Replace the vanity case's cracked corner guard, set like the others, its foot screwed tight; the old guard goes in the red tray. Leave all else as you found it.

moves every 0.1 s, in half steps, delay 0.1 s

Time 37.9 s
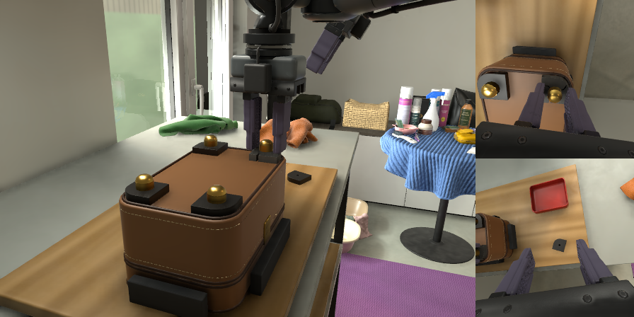C519 R537519441453588504532513594063e627454497 L511542386500600500583500445032e577478332

L500500500502606500500
L500500500500606500500
L500500500500608500500
L500500500500608500500
L500500500500606500500
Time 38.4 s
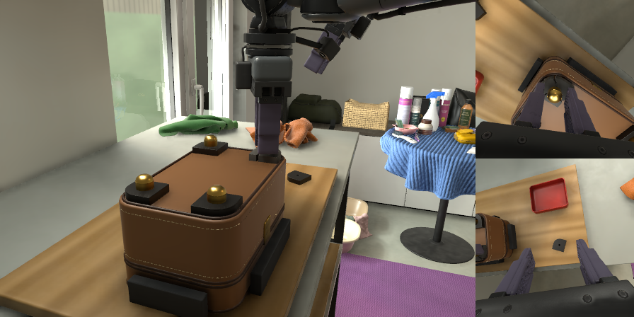C519 R537519441453588504532513594063e627454497 L511542386500600500495500400032e579480327

L500500500500608498500
L500500500500608498500
L500500500500606500500
L500500500500606500500
L500500500500608498500
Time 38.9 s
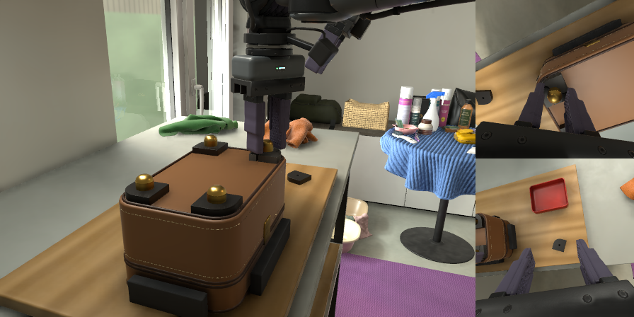C519 R537519441453588504532513594063e627454497 L511542386500600499412499453032e579480326

L498500502500608498500
L498500502502606500500
L500500500502608500500
L502500498500608500500
L500500500500606500500
